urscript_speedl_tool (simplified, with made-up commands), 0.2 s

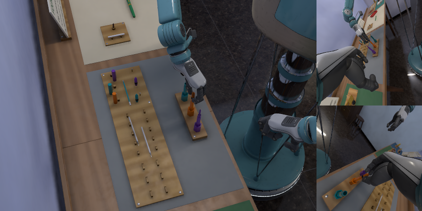R 115 972 724, 0 100 0, 59 0 -81, 15, tips 15 32 125, 21 62 125, 4 62 125. L 321 892 507, 0 100 0, 78 0 -62, 29, tips 16 -17 107, 16 -77 108, 6 -44 75. Base. Camera 1097, 0 82 57, 100 0 0

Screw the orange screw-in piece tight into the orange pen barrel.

right: speedl(in_tool([0.002, -0.003, 0.001, 0.03, 0.01, 0.14]), a=5)
right: rq_move(244)
right: set_thumb([0.000, 0.010, 0.000])
right: set_index([0.000, -0.016, 0.000])
right: set_middle([0.000, -0.010, 0.000])
left: speedl(in_tool([0.000, 0.000, 0.000, 0.00, 0.00, 0.00]), a=5)
left: rq_move(178)
left: set_thumb([0.000, 0.000, 0.000])
left: set_index([0.000, 0.000, 0.000])
left: set_middle([0.000, 0.000, 0.000])
set_base([0.000, 0.000, 0.00])
